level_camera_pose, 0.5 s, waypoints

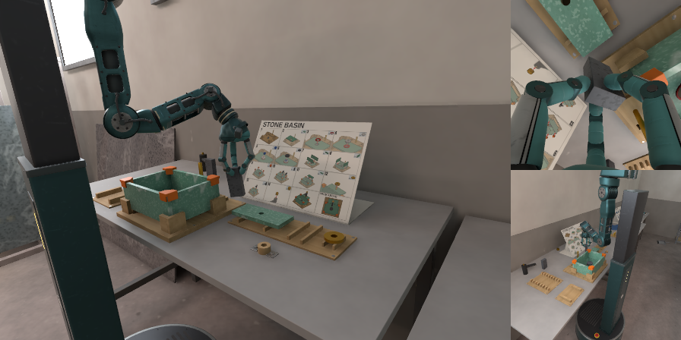R -75 243 904, 0 100 -9, -95 2 30, 21, tips 0 -16 151, 17 10 151, -17 10 152. Base. Camera 383, -2 26 96, 100 7 0
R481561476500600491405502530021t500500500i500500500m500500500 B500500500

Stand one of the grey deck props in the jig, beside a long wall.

R464562509503598483403499475006t500511495i478492488m524490486
